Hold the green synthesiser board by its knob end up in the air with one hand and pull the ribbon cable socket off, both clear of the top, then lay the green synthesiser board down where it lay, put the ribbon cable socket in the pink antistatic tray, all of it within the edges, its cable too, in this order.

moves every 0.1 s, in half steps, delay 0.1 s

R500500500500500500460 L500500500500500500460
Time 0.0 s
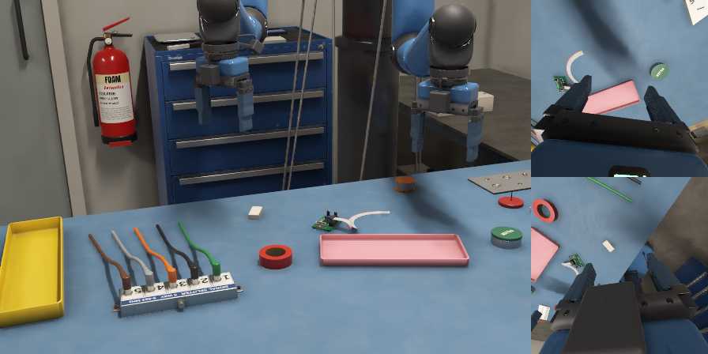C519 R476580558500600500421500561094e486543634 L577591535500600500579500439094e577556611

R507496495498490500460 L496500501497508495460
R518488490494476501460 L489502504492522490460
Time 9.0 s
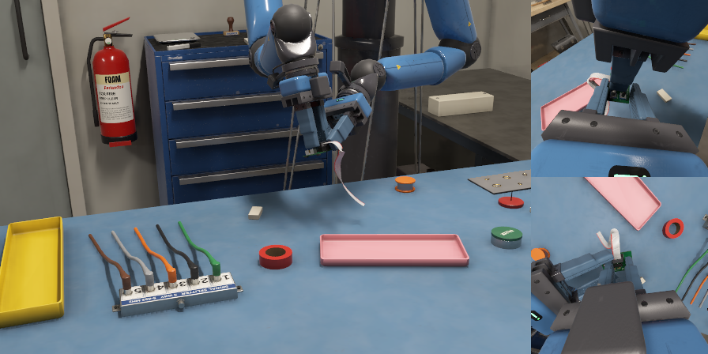C519 R520588547519595474433493426022e498560637 L522590549451541423428531562039e613560645

hold
R500498500500502500478
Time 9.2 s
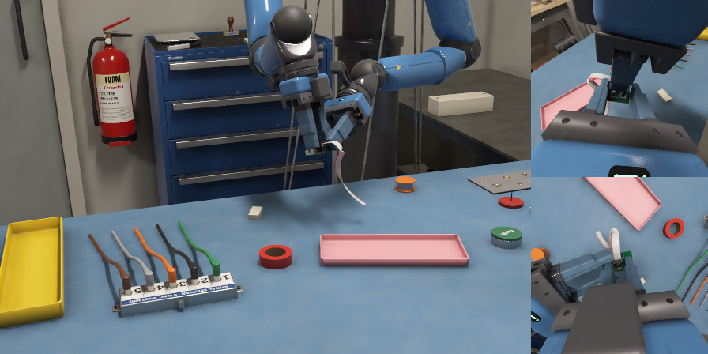C519 R520589547519595474433493426022e498560637 L522590549451541423428531562039e613560645

hold
hold
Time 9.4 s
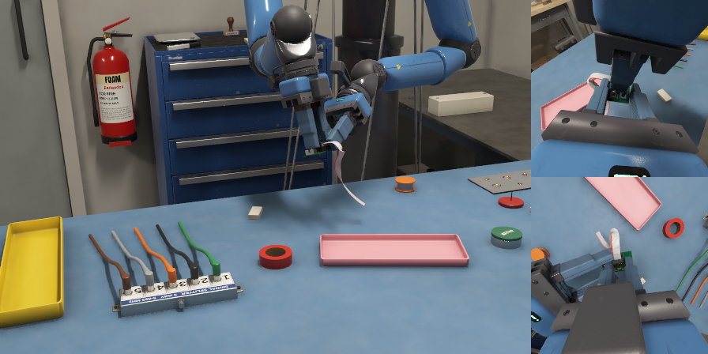C519 R520589547519595474433493426022e498560637 L522590549451541423428531562039e613560645

hold
hold
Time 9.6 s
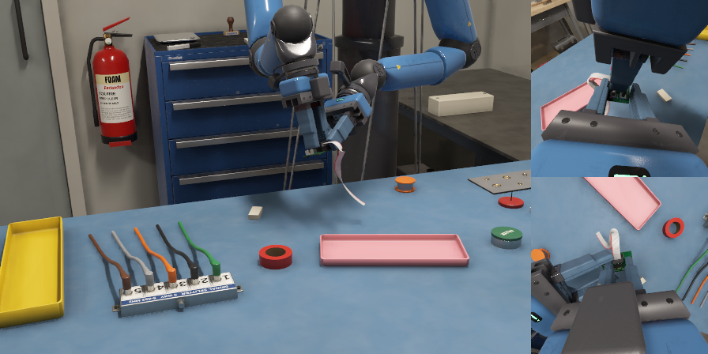C519 R520589547519595474433493426018e498560637 L522590549451541423428531562039e613560645

hold
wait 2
R500498500505498497500
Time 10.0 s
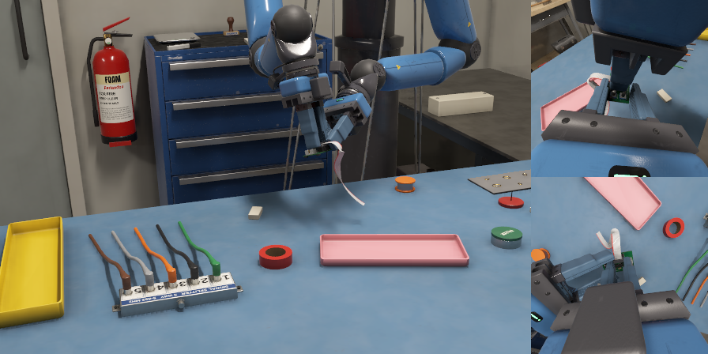C519 R520589547519595474433493426017e498560637 L522590549451541423428531562039e613560645

R500496500507496493500
R498494500507496493500
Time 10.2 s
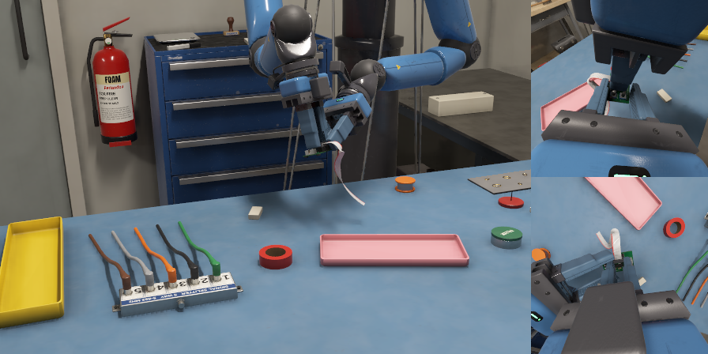C519 R520589547520595476433495426017e498560636 L522590549451541423428531562039e613560645

R498494502505498495500
R500496502498502502500
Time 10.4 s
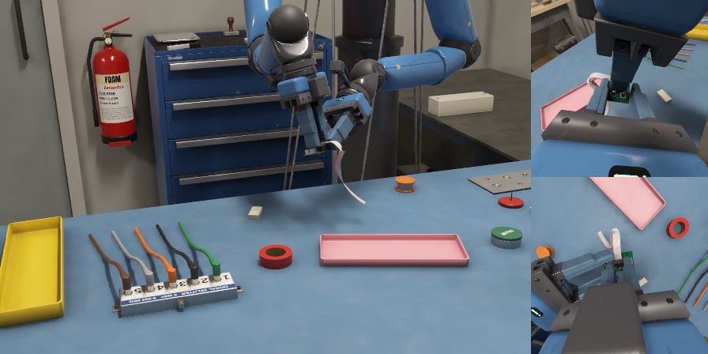C519 R520588547523595479434499425017e498559634 L522590549451541423428531562039e613560645

R500496502490504510500
R500496502485506513500
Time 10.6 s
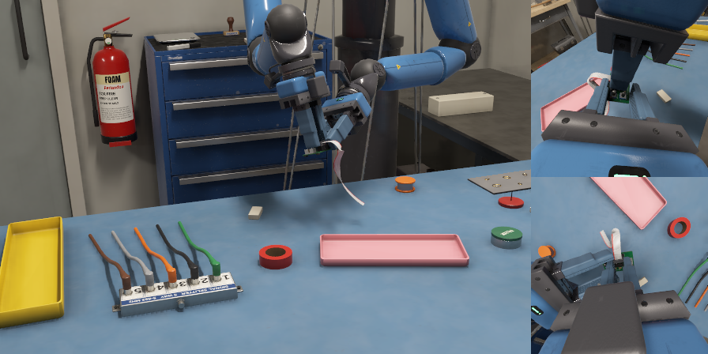C519 R520588547523595479434499425017e498559635 L522589549451541423428531562039e613560645

R500498502485506511500
R500496500495502503500
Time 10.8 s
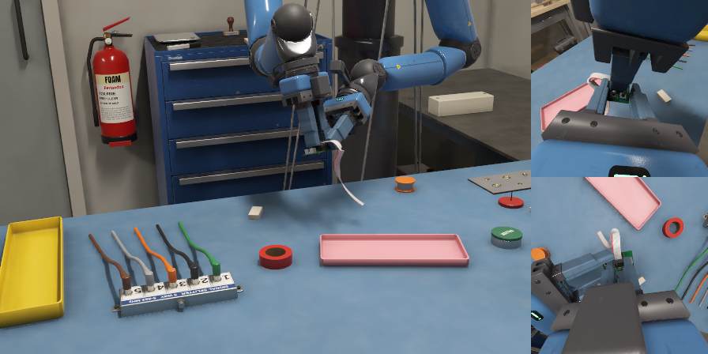C519 R520588547517595473433491427017e499561637 L522589549451541423428531562039e613560645

R498496500510496492500
R498494500515494487500
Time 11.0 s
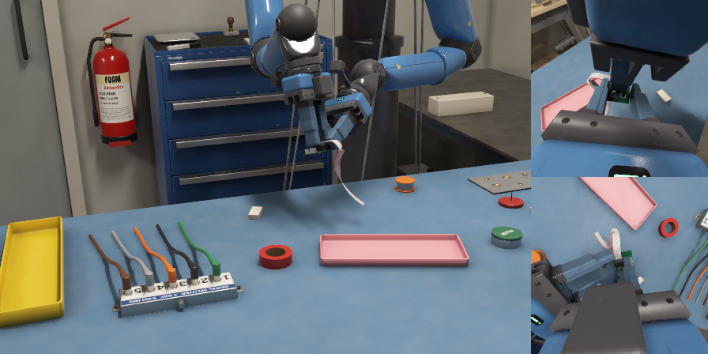C519 R520588547515594470432488428017e499561638 L522589550451541423428532562039e613560645

R498494500513494488500
R500496500502498498500
